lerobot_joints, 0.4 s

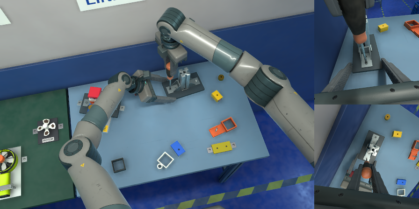R joints 75 -6 -59 48 -124 102 116, 737 59 179, 0 0 -100, -94 -35 0, 27. L joints 62 27 -80 59 -62 51 -74, 735 67 19, 8 -74 -67, -99 -12 0, 94. Torso joints 763. Base. Camera 154 213 1123, 43 -7 -90, -22 -98 -3
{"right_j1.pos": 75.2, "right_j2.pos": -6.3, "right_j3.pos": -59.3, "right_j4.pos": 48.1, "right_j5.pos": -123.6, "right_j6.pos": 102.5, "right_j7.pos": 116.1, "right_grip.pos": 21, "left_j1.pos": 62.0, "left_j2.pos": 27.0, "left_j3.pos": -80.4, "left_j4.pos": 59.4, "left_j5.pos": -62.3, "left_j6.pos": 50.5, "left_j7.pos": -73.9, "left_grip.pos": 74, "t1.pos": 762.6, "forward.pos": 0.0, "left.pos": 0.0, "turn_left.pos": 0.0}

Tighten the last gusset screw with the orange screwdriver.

{"right_j1.pos": 74.7, "right_j2.pos": -6.4, "right_j3.pos": -58.9, "right_j4.pos": 48.1, "right_j5.pos": -124.2, "right_j6.pos": 102.4, "right_j7.pos": 121.0, "right_grip.pos": 13, "left_j1.pos": 61.9, "left_j2.pos": 26.9, "left_j3.pos": -80.3, "left_j4.pos": 59.1, "left_j5.pos": -62.1, "left_j6.pos": 50.7, "left_j7.pos": -74.3, "left_grip.pos": 69, "t1.pos": 762.6, "forward.pos": 0.0, "left.pos": -0.1, "turn_left.pos": 0.0}
